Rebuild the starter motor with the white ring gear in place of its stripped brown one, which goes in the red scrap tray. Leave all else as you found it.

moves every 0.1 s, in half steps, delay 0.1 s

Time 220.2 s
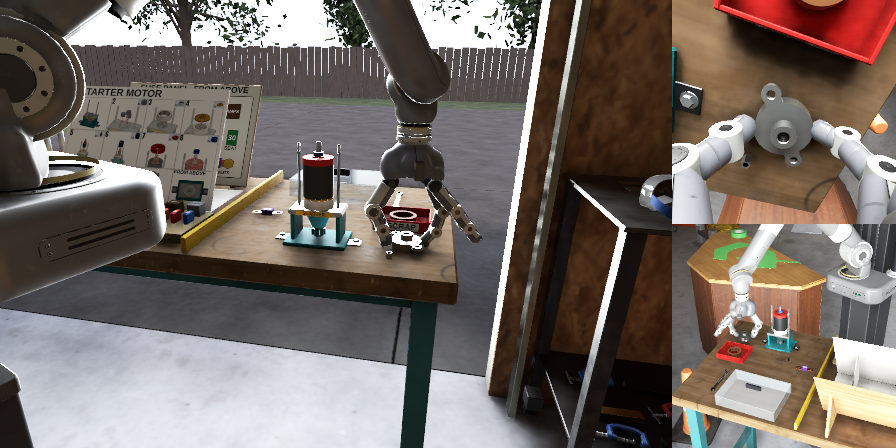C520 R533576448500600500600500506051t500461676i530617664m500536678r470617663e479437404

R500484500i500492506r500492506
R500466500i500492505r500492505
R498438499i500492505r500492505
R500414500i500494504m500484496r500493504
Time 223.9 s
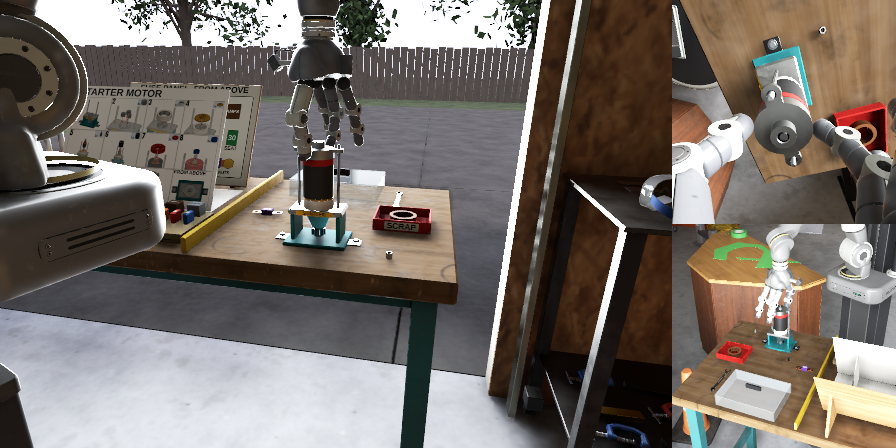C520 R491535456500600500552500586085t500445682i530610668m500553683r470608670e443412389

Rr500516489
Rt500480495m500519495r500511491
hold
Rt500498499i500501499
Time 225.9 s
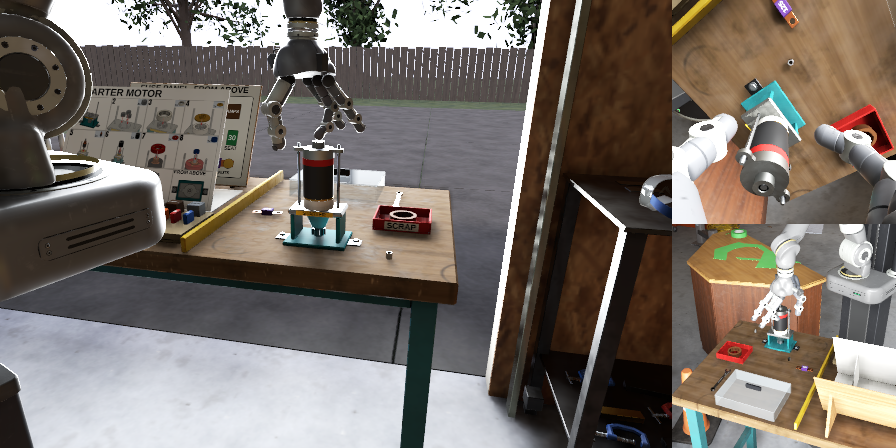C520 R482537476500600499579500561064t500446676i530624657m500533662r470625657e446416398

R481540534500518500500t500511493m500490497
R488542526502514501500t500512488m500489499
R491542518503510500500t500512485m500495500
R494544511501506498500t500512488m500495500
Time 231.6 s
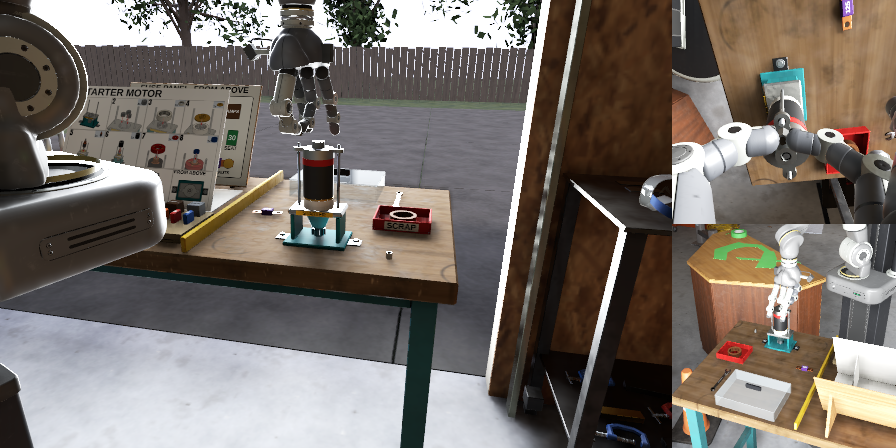C520 R482530458500600500537500593005t500483658i530601673m500512660r470600674e438410386

hold
R500506503492500501500
R502512501488500503500
R502514501490500503500
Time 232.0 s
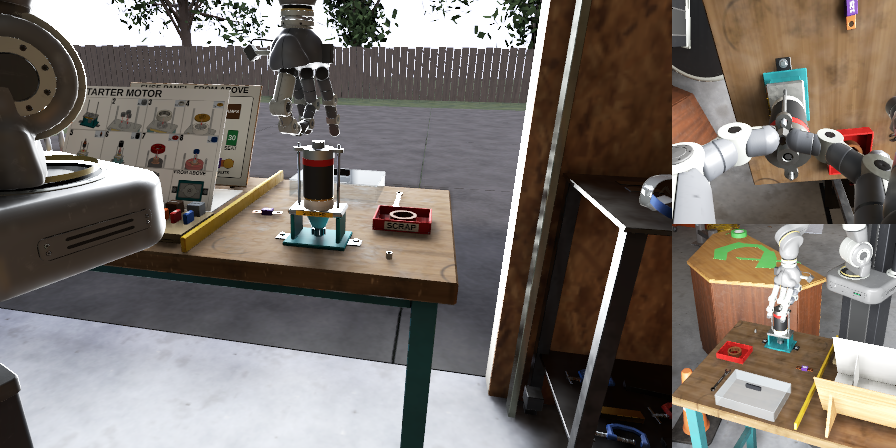C520 R482532458499600495537505593005t500483658i530601673m500512660r470600674e440411388

R500510500496500502500
R498508499
R500508500
R500510500
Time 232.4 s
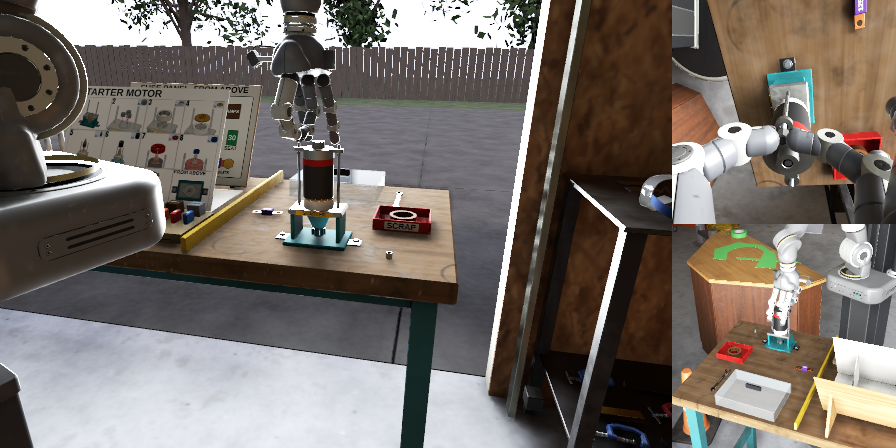C520 R482534458498600494537507592005t500483658i530601673m500512660r470600674e442412390

R500508500
R500504500
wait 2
Rt500502500m500497499
Rt500501500m500499500
Rt500499500m500501500
Rt500498500m500502500
Rt500496500m500503500
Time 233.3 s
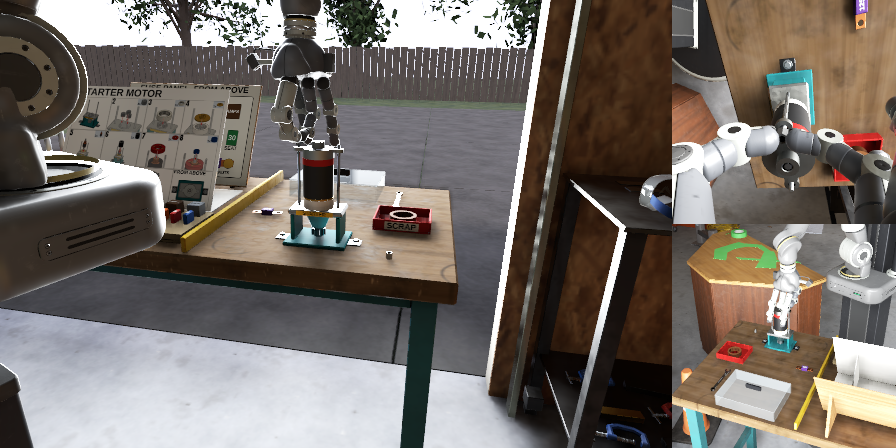C520 R482534458498600494537507592007t500482657i530601673m500513660r470600674e443412390

Rt500495500m500504500
Rt500494501i500512493m500507500r500512493
Rt500497500i500517489r500518489
R500500500i500518488r500518488
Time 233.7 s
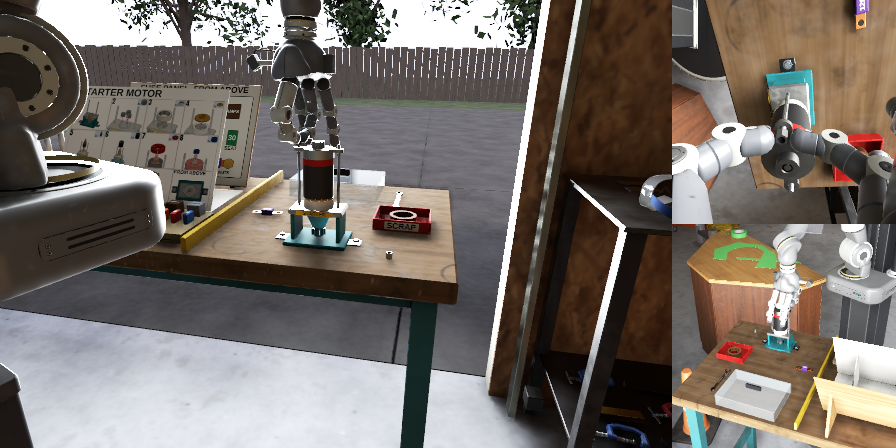C520 R482535458498600494537507593019t500477658i530610668m500519660r470610668e443412390

Ri500512491r500512491
R500498500t500500501i500508494r500507494
R500486500r500505496
R503470500500502500500i500503498
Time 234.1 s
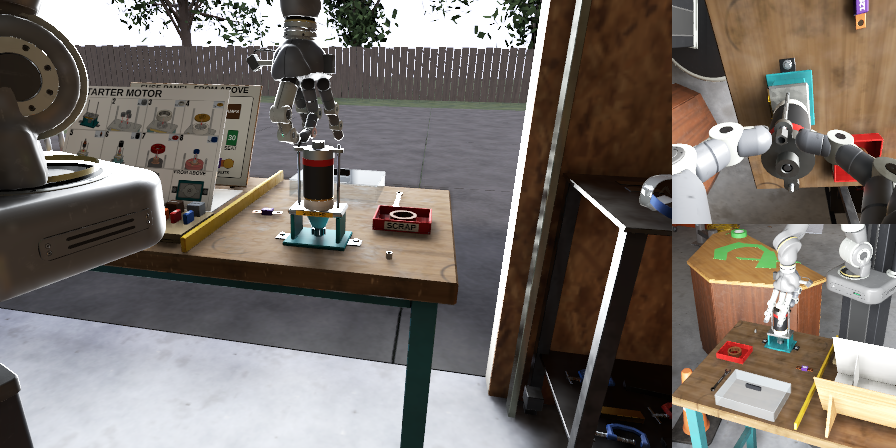C520 R482534458498600494537507592020t500477658i530623659m500520660r470622659e442412390

R513456493500508500500
R531452483500518500500
R560480468503536500500i500501499
R584518454504552498500i500502498
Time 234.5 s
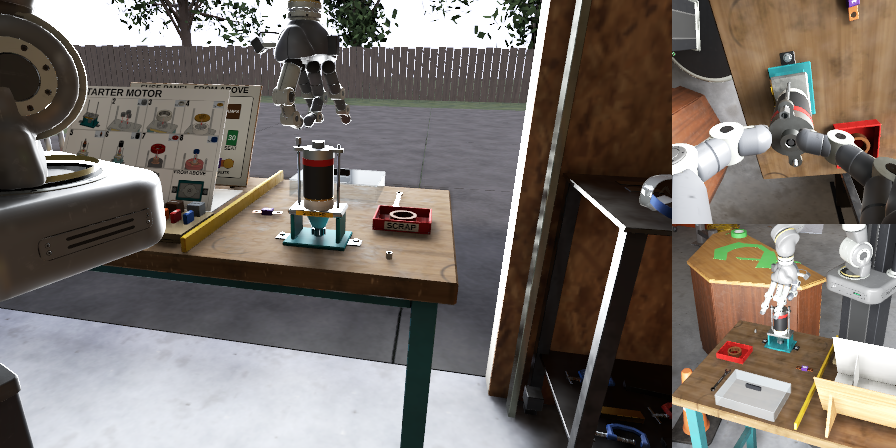C520 R487525456498600495547506588020t500477658i530623659m500520660r470624657e440411387

R597540446504558498500
R600544446502560497500
R596544448504560495500
R593548448504556495500i500503497e553520500
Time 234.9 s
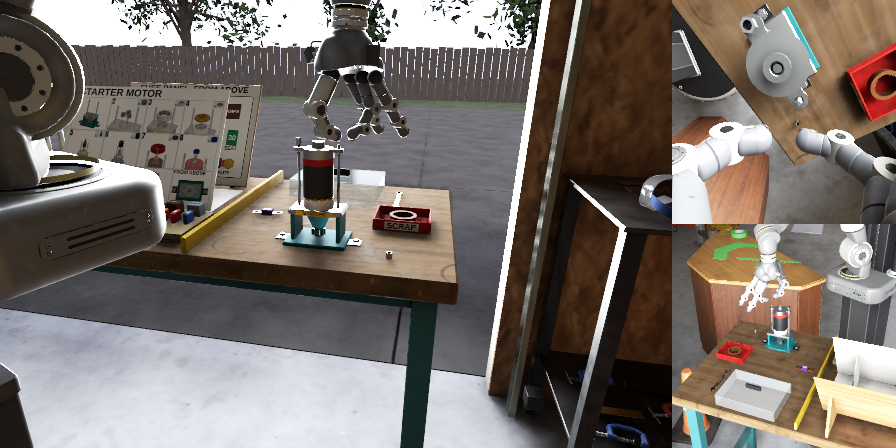C520 R508534444497600498581503559020t500477658i530623659m500521660r470624657e450414387

R577560456501546496500
R559572470501534496500
R531582486501520496500
R511588496500508497500
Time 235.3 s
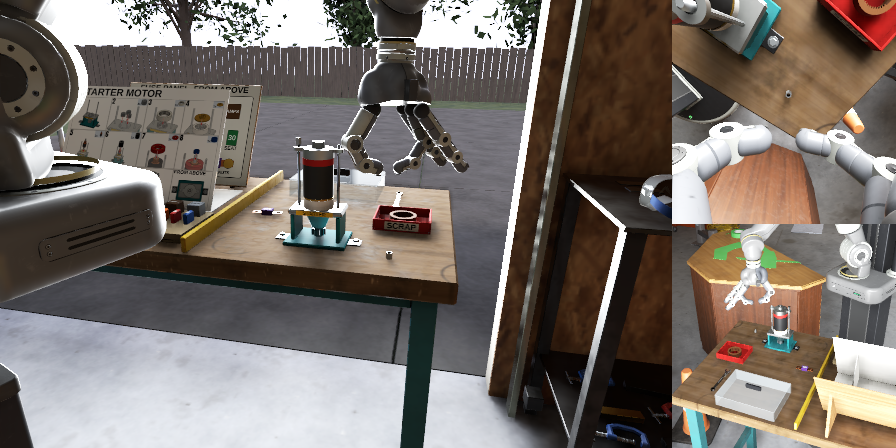C520 R524550435499600500596501529020t500477658i530622659m500521660r470624657e462420390

R501590498
R500588500
R499572502
R497554500
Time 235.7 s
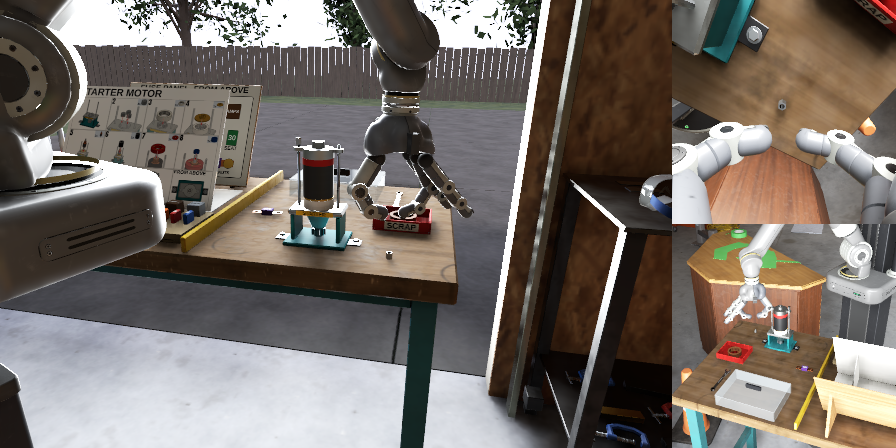C520 R524567435499600499596501528020t500477658i530622659m500521660r470624657e471427395

R497530500
hold
R499500502501500498500
hold
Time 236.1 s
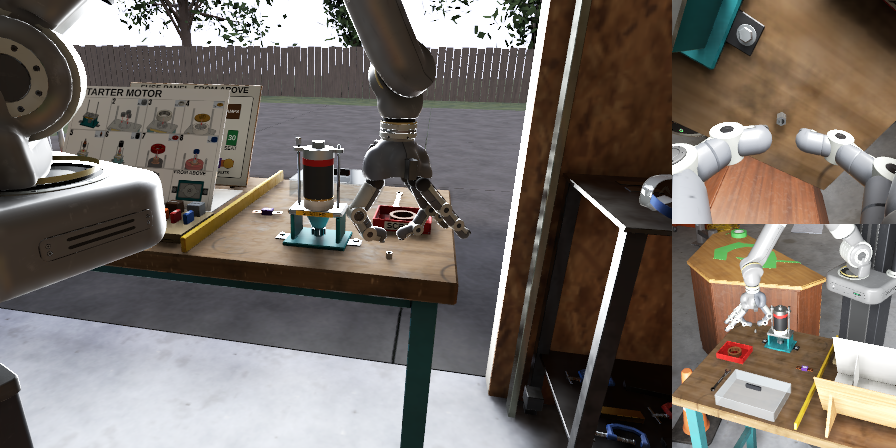C520 R524573435500600500596500528020t500477658i530622659m500521660r470624657e473429397

hold
R500516500500502500500
R500532500
R500534500500502500500
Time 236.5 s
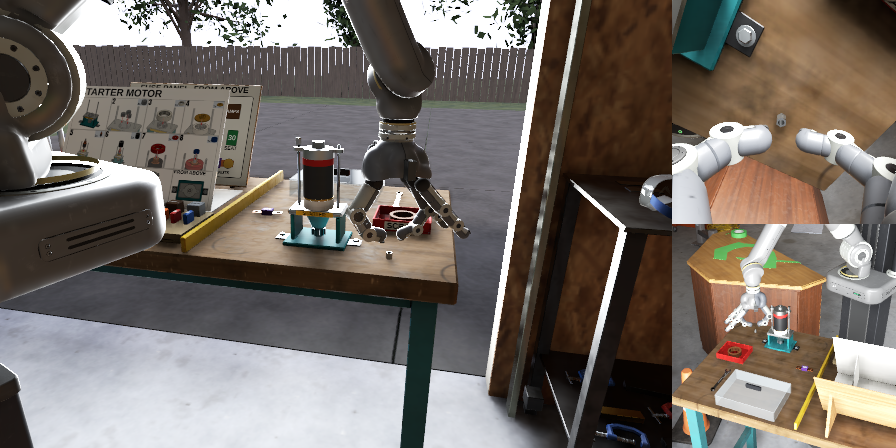C520 R524575435500600500596500528020t500477658i530622659m500521660r470624657e475430398

R500524500
R498516499
R500512500
R500508500
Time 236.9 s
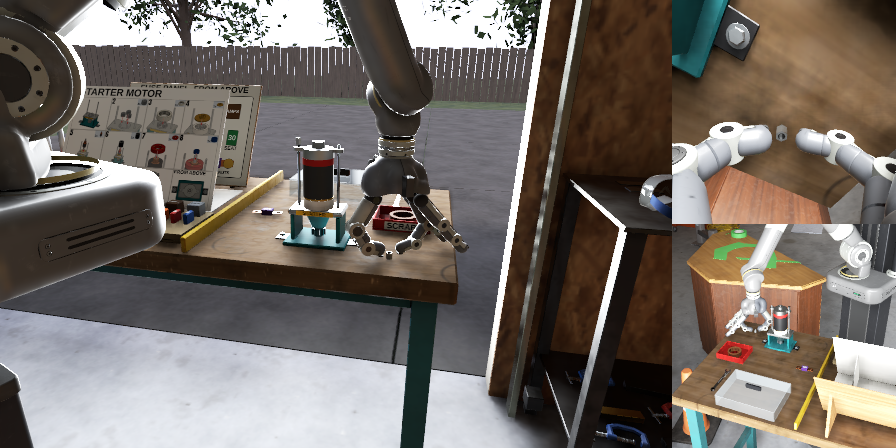C520 R524581435500600500596500527020t500477658i530622659m500521660r470624657e477433399

hold
hold
Rt500504500i500502498m500496501
Rt500505500
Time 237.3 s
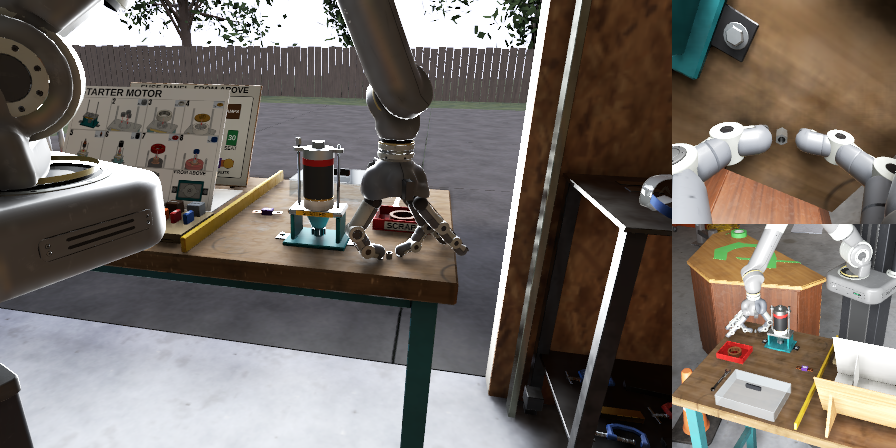C520 R524581435500600500596500527019t500478658i530622659m500520660r470624657e477433399

Rm500495500
Rt500504500i500503497m500495500
Rt500504500m500495500
Rm500495500
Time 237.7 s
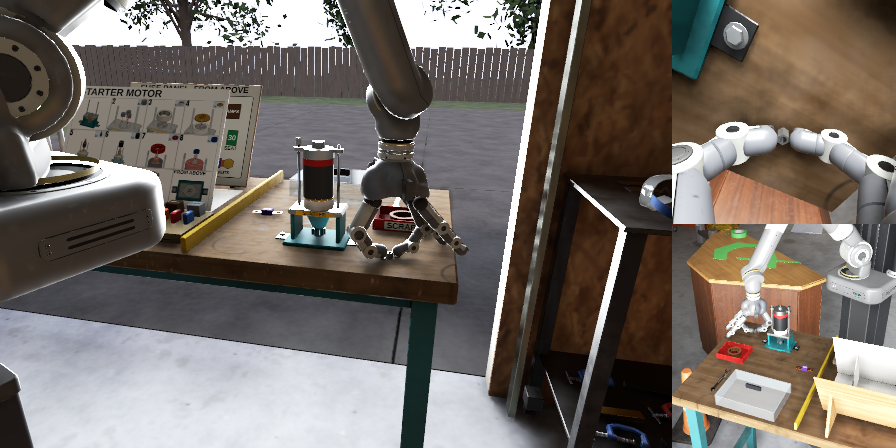C520 R524581435500600500596500527008t500483658i530621660m500514660r470624657e477433399

Rt500499499m500499499
Rt500501498i500502498m500497497r500499501
Rt500502498i500498502m500495497r500495505
Ri500495504m500496498r500491507
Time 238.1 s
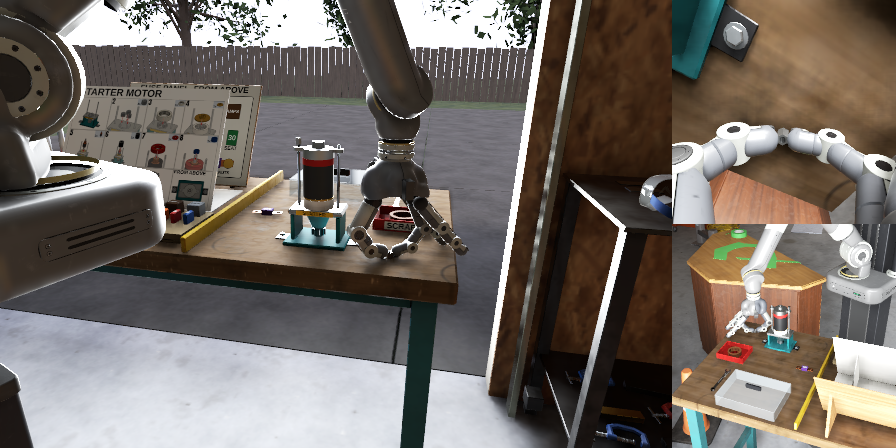C520 R524581435500600500596500527006t500483658i530619662m500512659r470621660e477433399

R500498500i500494504r500492507
R500486500t500503499i500494504m500496499r500492506
R497468500i500493505r500492506
R494446505500494500500i500492505
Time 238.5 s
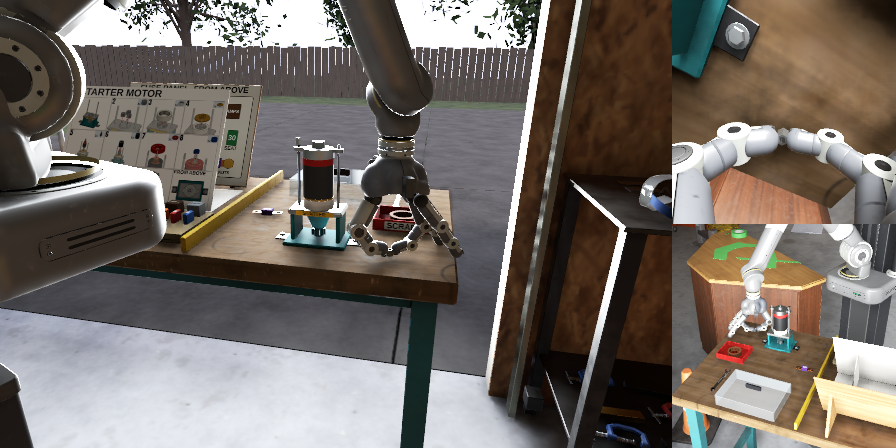C520 R524578435500600500596500527006t500483658i530612667m500512660r470612667e475431398

R486428512500484500500i500492505r500495503
R472410524500468500500e453458469
R459400534499454502500i500495503r500498501
R452396539499446502500t500503498i500496502r500496502
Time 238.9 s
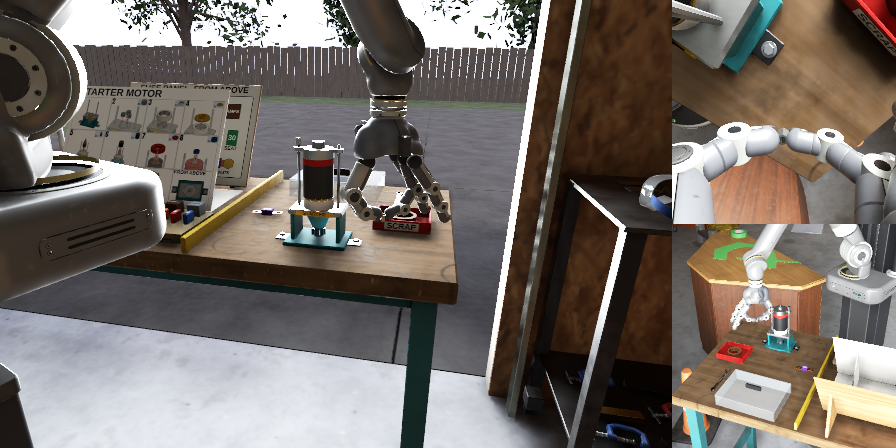C520 R517556441501600500585499553006t500483658i530604672m500512660r470607670e464422392

R450396542499444502500
R451394540499444502500i500497501r500496502
R451396540499444502500m500495498r500496502
R452408539499446502500
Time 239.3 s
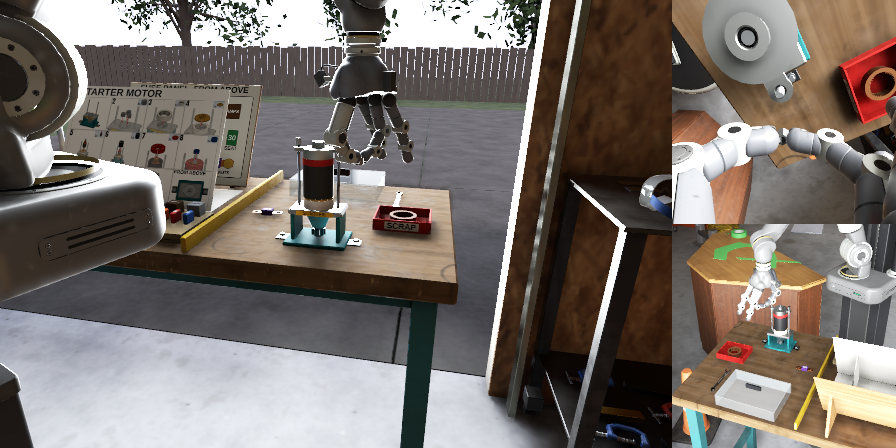C520 R506533450501600500555499583005t500483658i530600674m500512660r470602673e450414387

R458426538499452502500
R473476525500468503500
R489522511500486503500
R498528503
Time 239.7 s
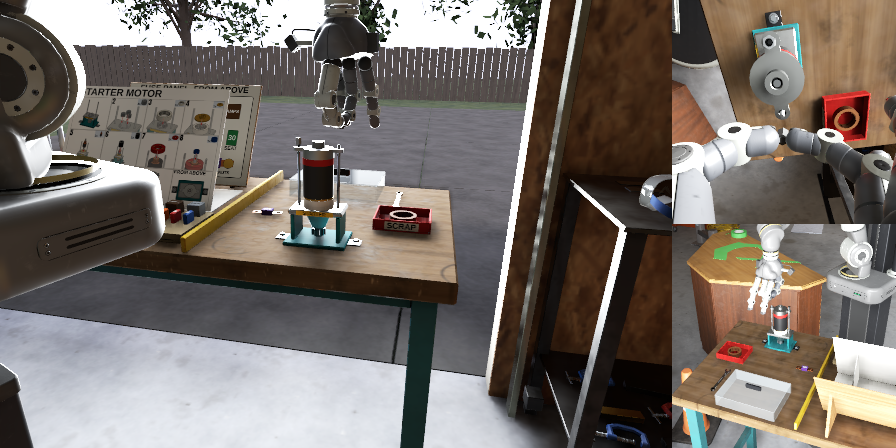C520 R501530454500600500537500593005t500483658i530600674m500512660r470601673e446413386

R499510502499500502500
hold
R500500500
hold
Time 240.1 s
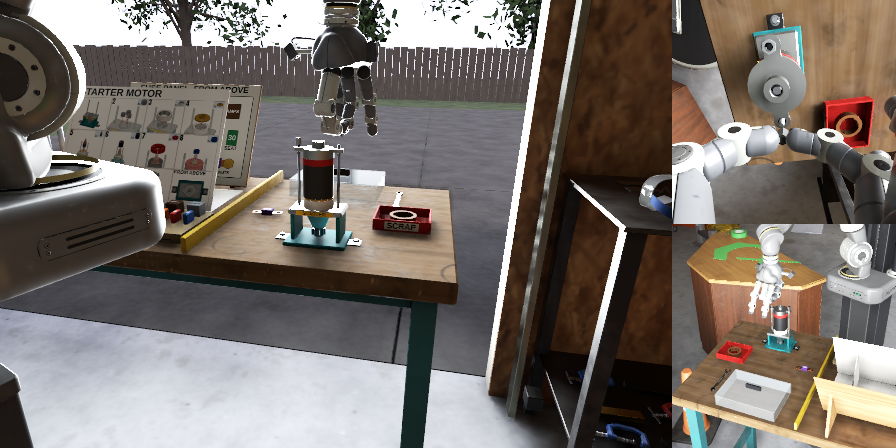C520 R501530454500600500538500593005t500483658i530600674m500512660r470601673e447413387

hold
R498508499
R498516496
R500516497
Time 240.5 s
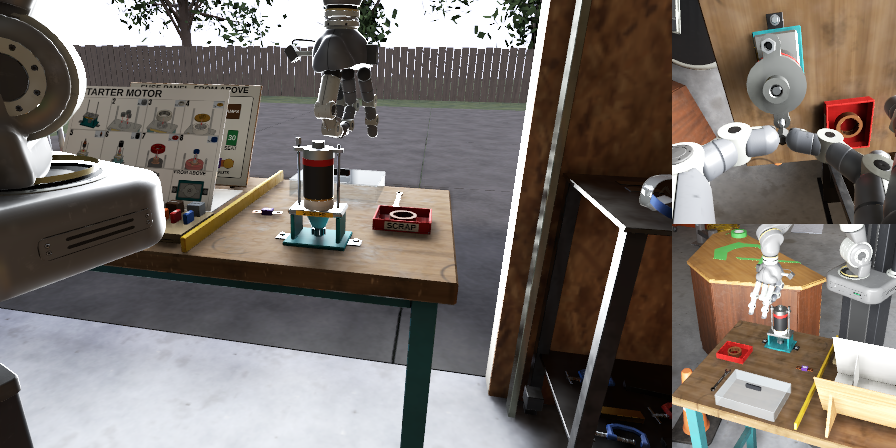C520 R501532454500600500538500593005t500483658i530600674m500512660r470601673e448413387

R500512500
R500510500
R500510500
R500506500
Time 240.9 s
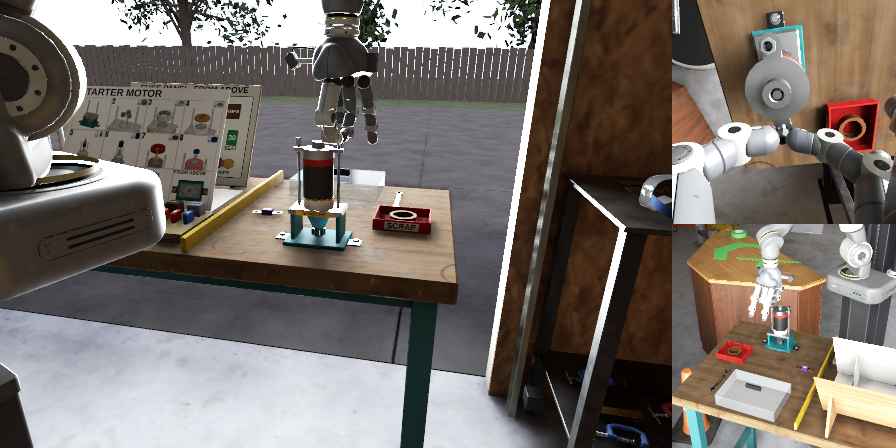C520 R501535454500600500538500593005t500483657i530600674m500512660r470601673e449414388

R500502500
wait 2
Rt500501500m500497499
Rt500500501m500499500
Rt500498500m500501500
Rt500497500m500503500
Rt500496500m500504500
Rt500494500i500507496m500508500r500507496
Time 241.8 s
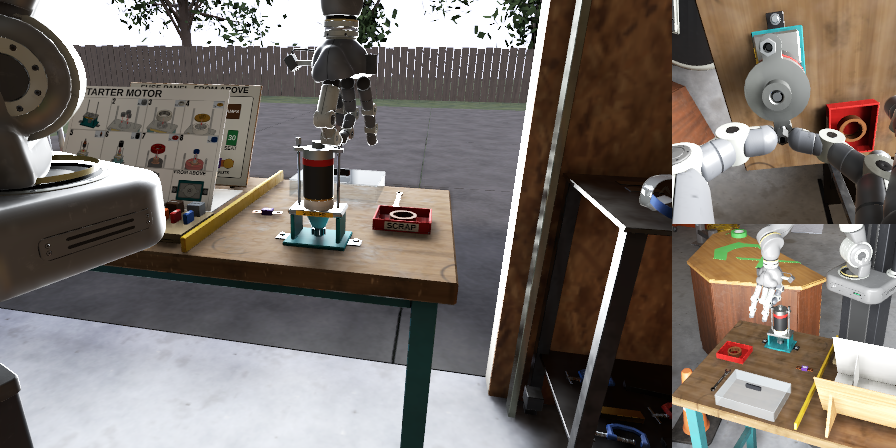C520 R501535454500600500538500593012t500480658i530600673m500516660r470601673e449414388

Rt500496500i500514492m500506500r500515491
Rt500498500i500519488r500516489
Ri500516489r500515489
Ri500510492r500510492
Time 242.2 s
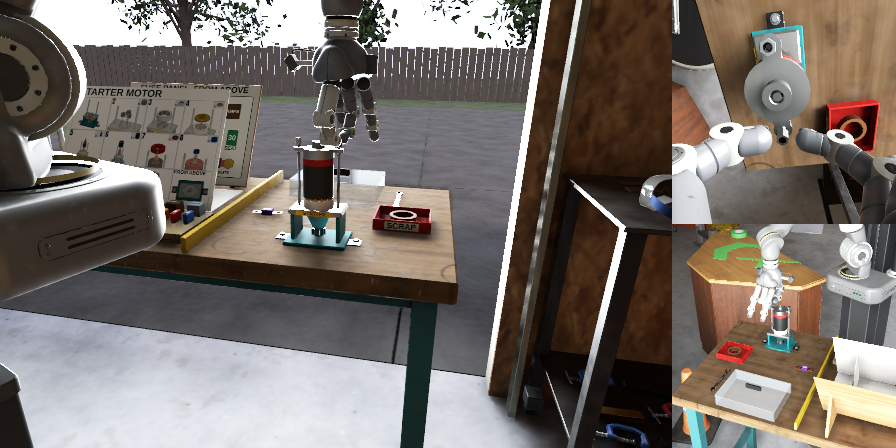C520 R501535454500600500538500593020t500477657i530618662m500521660r470617663e449414388

R500494500i500506495r500507495
R500484500
R500476500i500502498r500501499
R500470500
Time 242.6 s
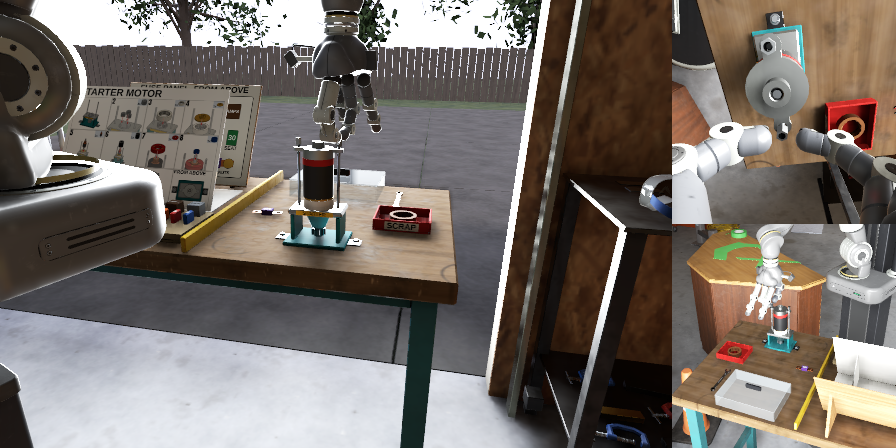C520 R501532454500600500538500593020t500477658i530624658m500521660r470623659e447413387

R500476500r500502498
Rr500504496
R500498500r500504496
hold
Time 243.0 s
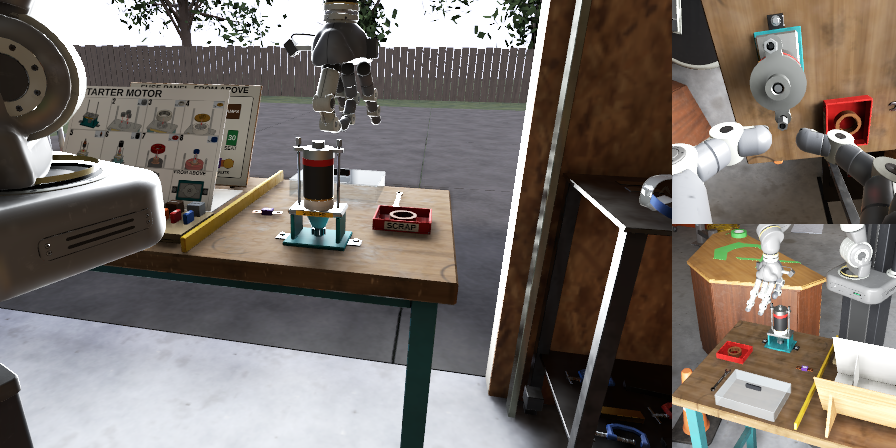C520 R501528454500600500538500593020t500477658i530624657m500521660r470622660e446413386

Rr500504496
Rt500498503m500503502
Rt500484514m500517513
Rt500459521m500542520
Rt500445517m500556515
Rt500447505m500550504
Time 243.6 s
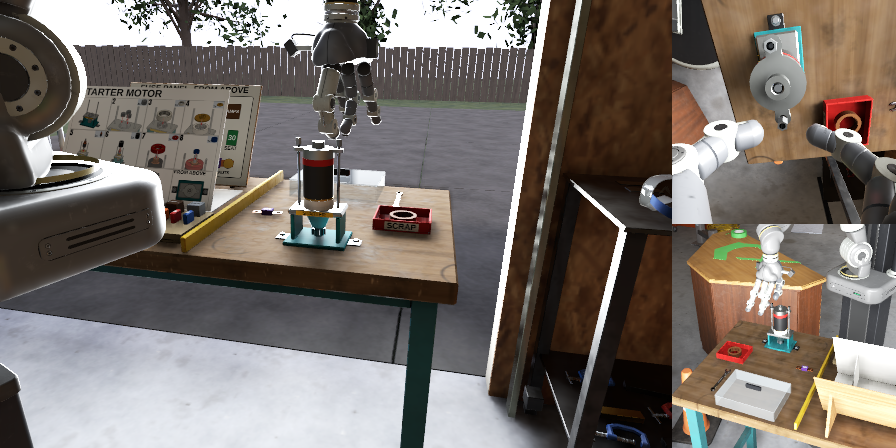C520 R501528454500600500538500593094t500443679i530624657m500560681r470622660e446413386

Rt500469499
Rt500483496m500513497
Rt500492498
Rt500495498
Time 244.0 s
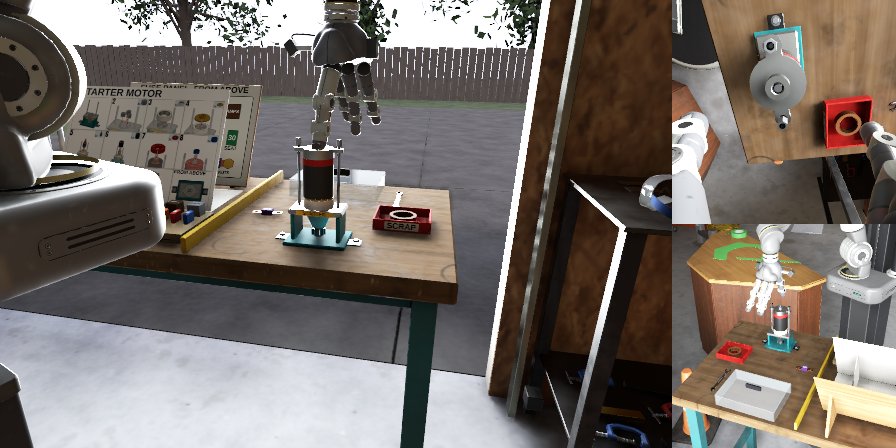C520 R501528454500600500538500593152t500410677i530624657m500589678r470622660e446413386

R500498500t500506499m500492500r500503497
R500492500t500511499m500488500
R500488500t500510499m500488500
R501488498t500509499m500489500
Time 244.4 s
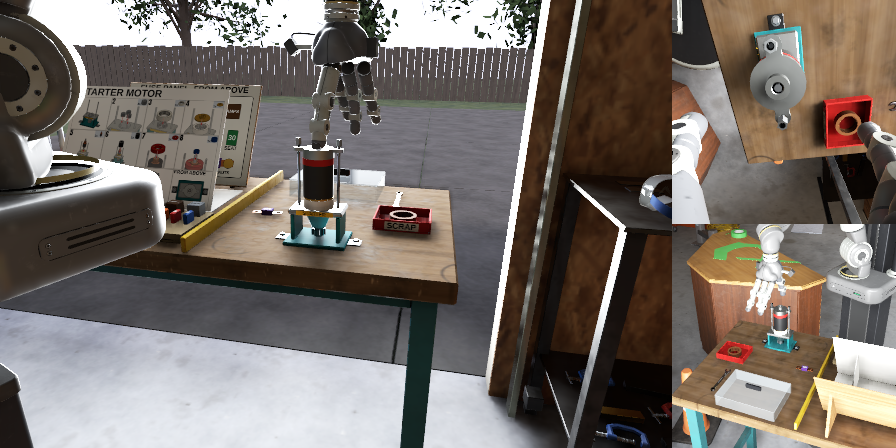C520 R501527454500600500538500593136t500418676i530624657m500578678r470621660e445412386

R501486498500498500500t500508500m500489500
R500484500t500507500m500489500
R499480502500494500500t500507500m500489500
R500476500500488500500t500507500m500489500
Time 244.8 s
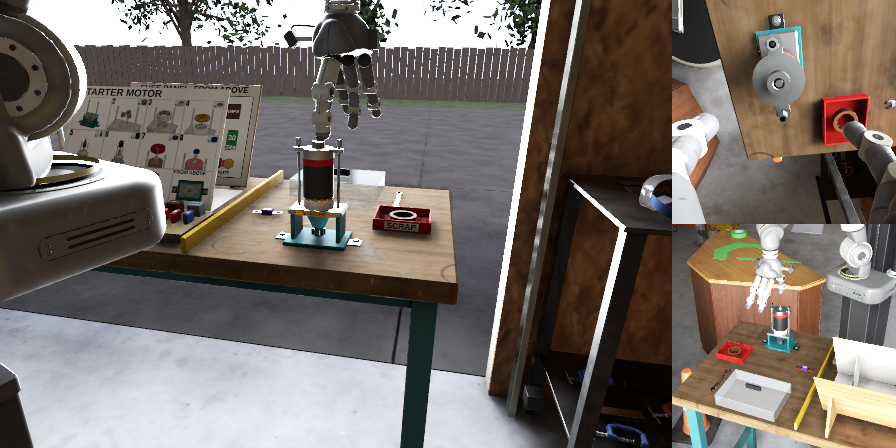C520 R501524454500600500536500593117t500426676i530624657m500566678r470621660e444412385

R501478498500480500500t500508500m500489500
R500482500500470500500t500508500m500488500
R500490500500464500500t500509500m500488500
R500496500500464500500t500509500m500488500
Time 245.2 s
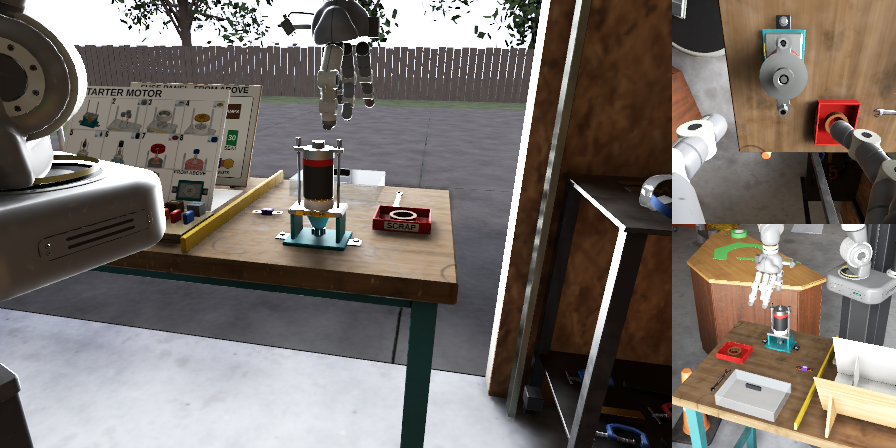C520 R501519454500600500515500599092t500435676i530624657m500551678r470621660e443411384

R500500500500464500500t500509500m500488500
R500500500500462500500t500509500m500488500
R500500500500462500500t500510500m500488500
R500502500500464500500t500509500m500488500
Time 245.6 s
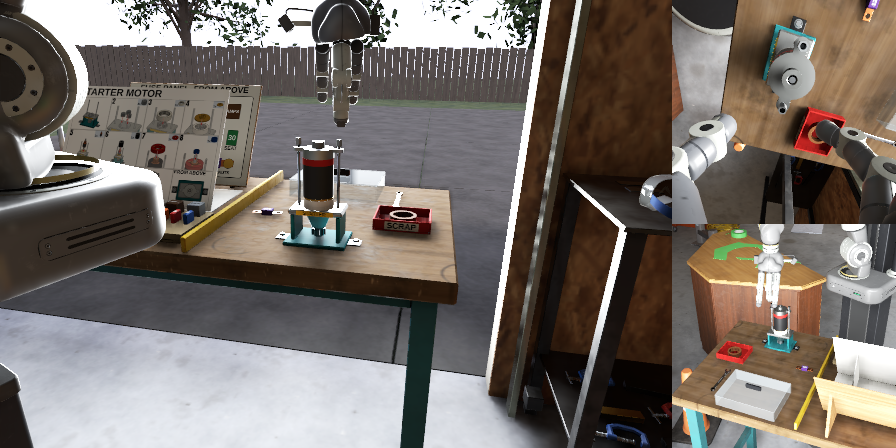C520 R501519454500600500489500599071t500444676i530624657m500538678r470621660e443411384

R500502500500464500500t500511500m500487500
R500502500500462500500t500511500m500487500
R500504500498462499500t500512500m500494500
R500510500498464499500t500512499m500494499
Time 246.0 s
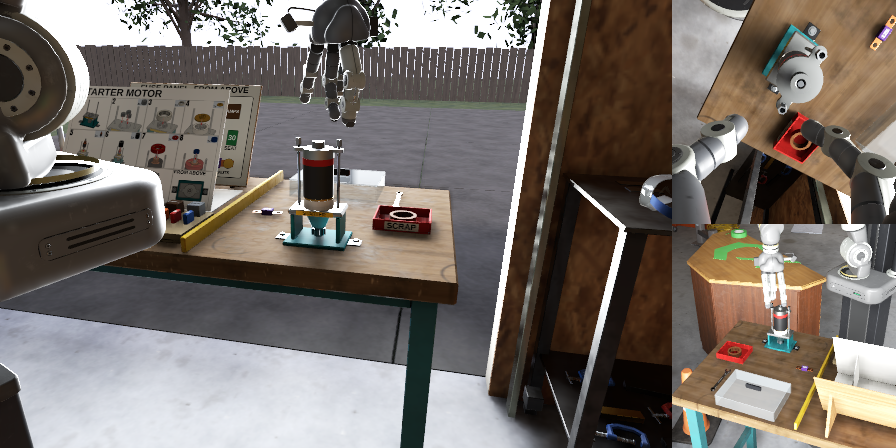C520 R501520454500600500457500590042t500457677i530624657m500522678r470621660e443411384

R500516500500468500500t500513499
R500522500500474500500t500513500m500497500
R500524500500482500500t500512500
R500524500500490500500t500501500m500499500e518506499
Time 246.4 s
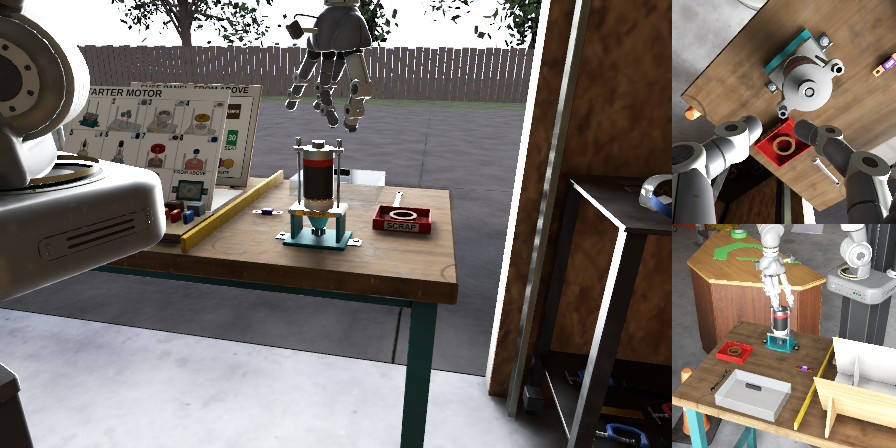C520 R501524454500600500441500581026t500470676i530624657m500519678r470621660e446412384

R500520500t500503499i500497503m500494498r500502498
R501516498t500504500i500501500m500500499r500504497
R500512500m500501500
R499510502t500505500m500503501
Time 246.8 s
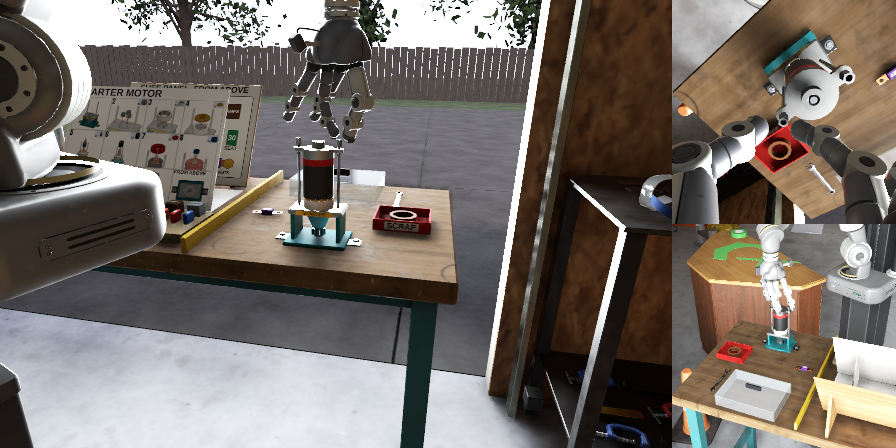C520 R501528454500600500439500579019t500475676i530625657m500517677r470622659e448413384

R500510500t500501499m500498500r500501499
R501510498t500503498i500497502m500493498r500496504
R500508500t500502500i500501499m500499500r500500499
Rt500504500i500499500m500497499r500497503
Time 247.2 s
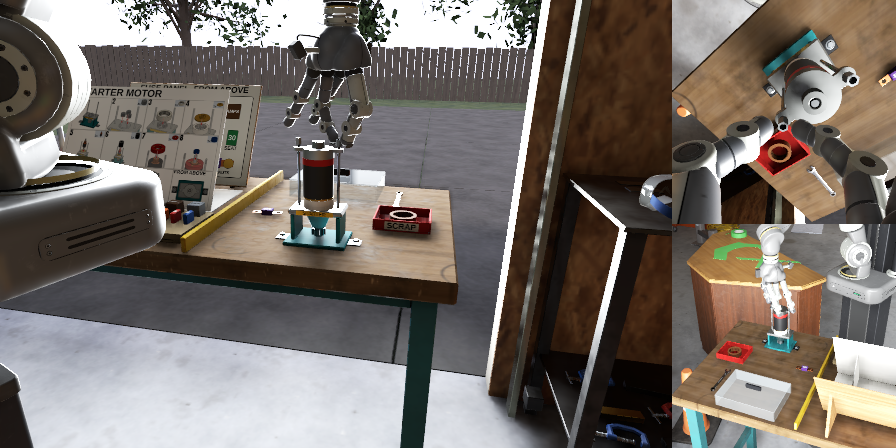C520 R501530454500600500439500579013t500478675i530620661m500514677r470622660e449413385

Rt500500501i500505496m500505501r500503497
Rm500504501
Ri500505496
Rt500504501i500504496m500497501
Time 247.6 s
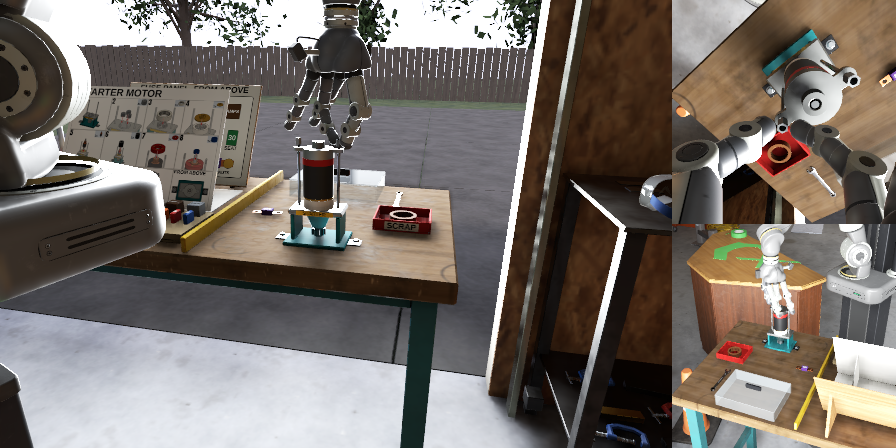C520 R501531454500600500439500579015t500479676i530622660m500518677r470621660e449413385

Rt500504500
Rt500505500m500495500
Rt500502499i500501500m500497499r500504496
Rt500505498i500497503m500494497r500502498
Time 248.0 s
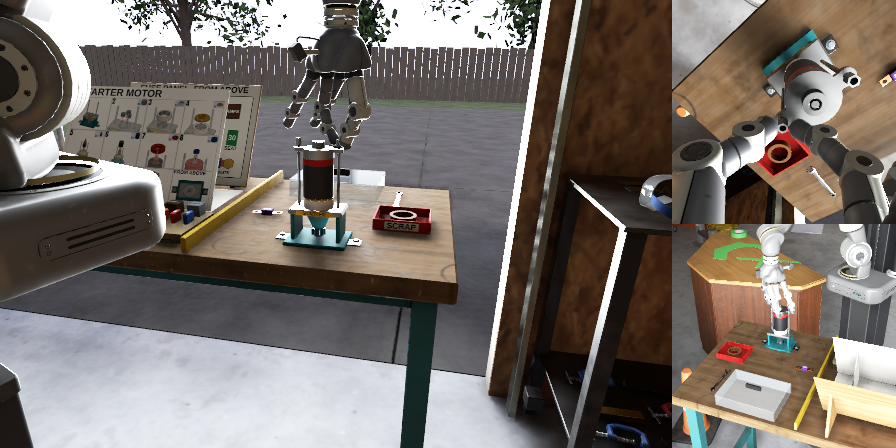C520 R501531454500600500439500579008t500482676i530625657m500514678r470620661e449413385

Rt500508497i500493506m500489495r500498501
Rt500509497i500490508m500488495r500495504
Rt500509496i500491507m500488495r500494504
R500498500500522500500i500494504r500496503
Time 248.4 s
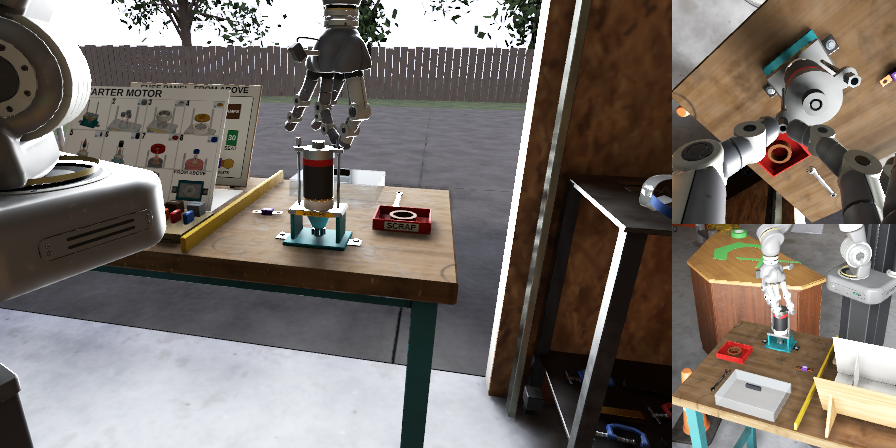C520 R501531454500600500439500579005t500484675i530613666m500512677r470613667e449413385

R500498500500564500500i500498502r500498502
R498498499500592500500
R498498499500598500500i500501499r500499500
R500498500500598500500t500509497r500498501
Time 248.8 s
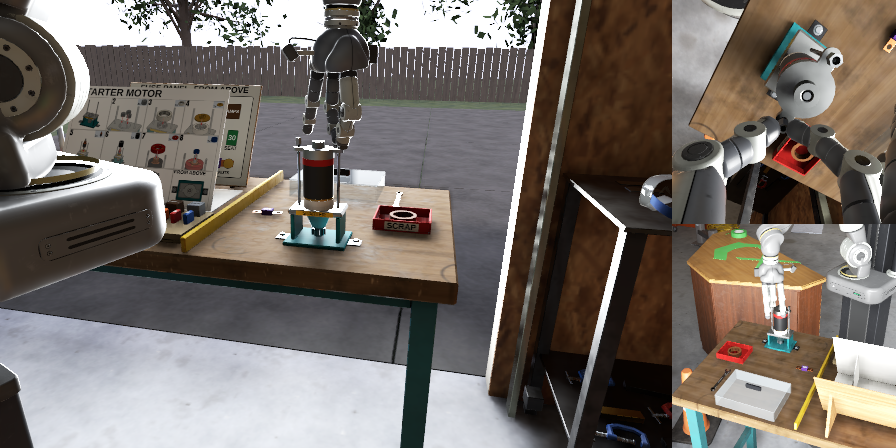C520 R501531454500600500486500599005t500484675i530608670m500512677r470609670e448413386

R500498500500600500500i500497502r500496502
R500498500500598500500i500496502r500494503
R500498500500598500500
R500498500501598498500r500494503
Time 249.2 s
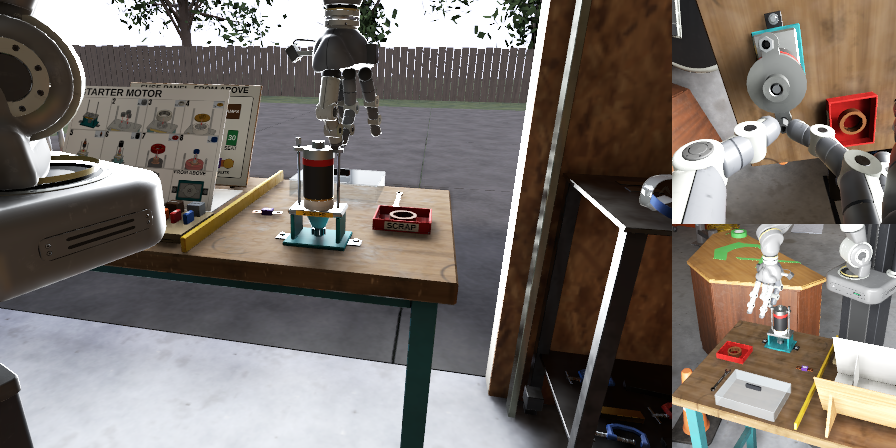C520 R501531454500600499566501576005t500484676i530604672m500512677r470602673e446413388

R500498500501598498500i500496502r500494503
R500498500500598500500
R502500501500600500500i500495502r500496502
R502500501500600500500
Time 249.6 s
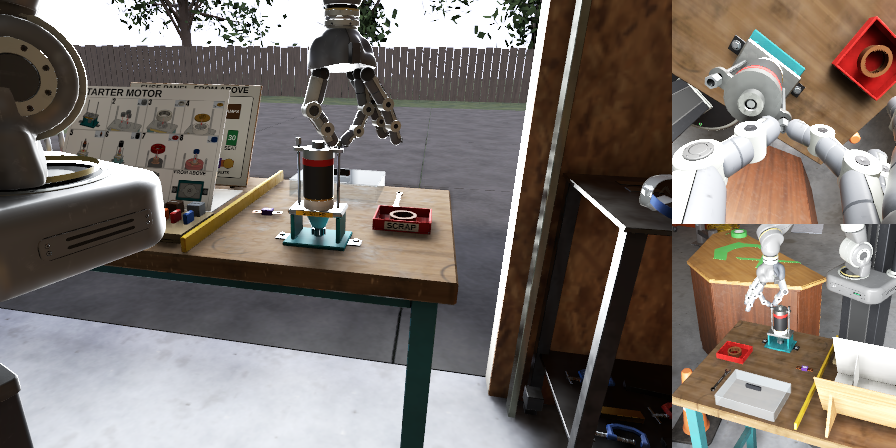C520 R501531454500600499598500519005t500484676i530601674m500512677r470597675e444413390

R500498500501598498500i500496502r500498501
R502498501501598498500i500496502
R502500501500598500500
R502500501500598500500
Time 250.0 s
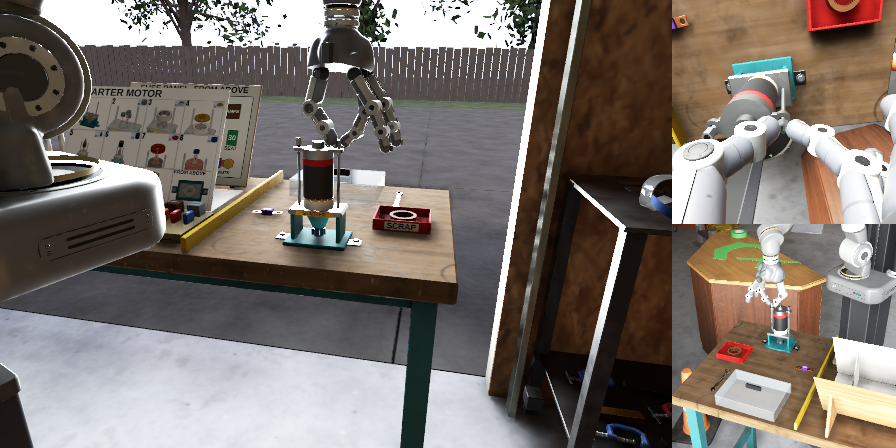C520 R501531453500600500578500438005t500484676i530595676m500512677r470595676e442413391

R502498501500598500500e498500499
R502498501501598498500
R503500500500598500500
R503500500500598500500
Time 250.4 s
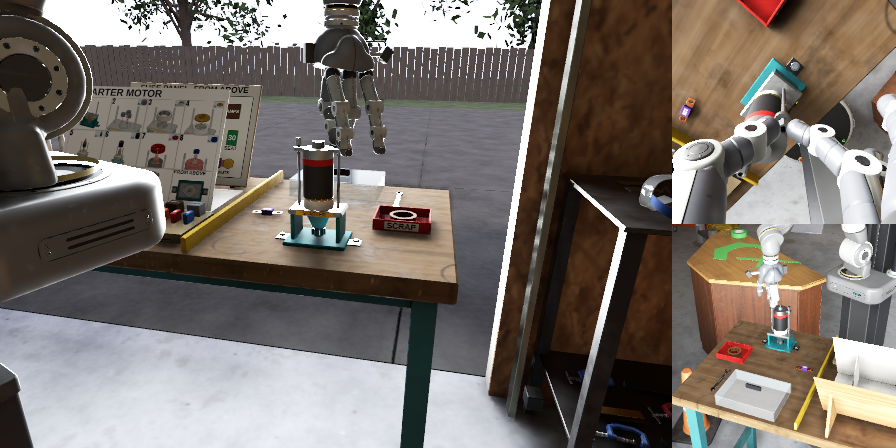C520 R500531454500600500523500403005t500484676i530595677m500513677r470595676e442413391

R503500500498600499500
R501498498498600499500
R501498498500576500500t500504498m500494498
R501496498500534500500t500501500m500499500
